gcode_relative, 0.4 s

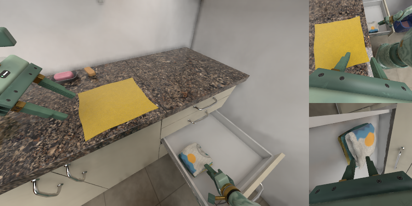R 357 -288 98, 74 15 -66, 57 39 73, 32. L 416 238 544, 20 -51 -83, -98 -16 -14, 60. Base. Head 0 46. Camera 228 0 744, 70 0 -72, 0 -100 0

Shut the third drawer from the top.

T1 G91 G1 X-2.3 Y-1.0 Z5.1 A-0.3 B0.3 C0.0 S31.6
